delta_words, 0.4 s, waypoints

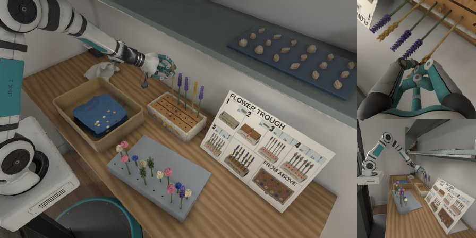R -16 592 789, 84 51 18, -18 -6 98, 17, tips 0 -6 144, -11 3 116, 12 19 146, -13 18 146, 21 7 90. Base. Camera 847, 1 76 65, 100 -2 0

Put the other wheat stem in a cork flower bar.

R right 1 down 14 close 15t500506496i498501496m499495498r502496498l499500503 B500500500
